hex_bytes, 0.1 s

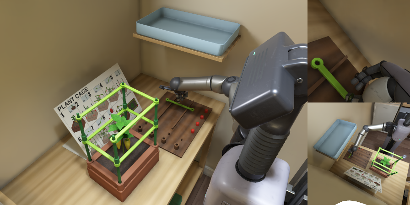R 162 841 1009, 0 100 0, 53 0 85, 16, tips 13 25 104, 20 54 106, 5 53 105, -8 33 56. Base. Camera 1657, 1 65 76, 100 -1 0

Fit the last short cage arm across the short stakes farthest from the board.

80280085B800800800CD9800800800800800800800800800800800800800800800
